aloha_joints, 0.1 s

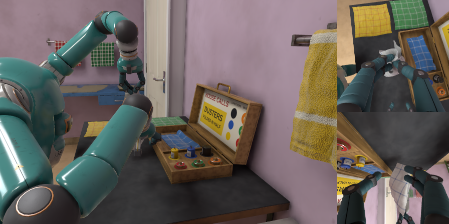R joints 52 72 -15 132 99 -63 -109, 409 -111 121, 13 73 -67, -98 17 -1, 50, tips 0 -34 146, 12 33 147, -12 33 146. L joints 158 41 -99 103 -59 105 70, 407 76 268, 13 50 -86, 97 -23 1, 0, tips 0 9 146, 12 -4 148, -12 -7 146. Torso joints 389. Base. Camera 313 -822 413, 25 94 -25, 97 -25 2
[2.750, 0.722, -1.724, 1.791, -1.035, 1.826, 1.220, 0.00, 0.000, 0.009, 0.146, 0.012, -0.004, 0.148, -0.012, -0.007, 0.146, 0.900, 1.253, -0.255, 2.304, 1.722, -1.104, -1.911, 0.39, 0.000, -0.034, 0.146, 0.012, 0.033, 0.147, -0.012, 0.033, 0.146, 0.389, 0.000, 0.000, 0.000]

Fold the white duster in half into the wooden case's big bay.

[2.792, 0.704, -1.741, 1.762, -1.072, 1.875, 1.115, 0.00, 0.000, 0.001, 0.143, 0.012, 0.004, 0.145, -0.012, -0.003, 0.145, 0.961, 1.240, -0.276, 2.306, 1.675, -1.094, -1.801, 0.40, 0.000, -0.034, 0.146, 0.012, 0.033, 0.147, -0.012, 0.033, 0.146, 0.389, 0.000, 0.000, 0.000]
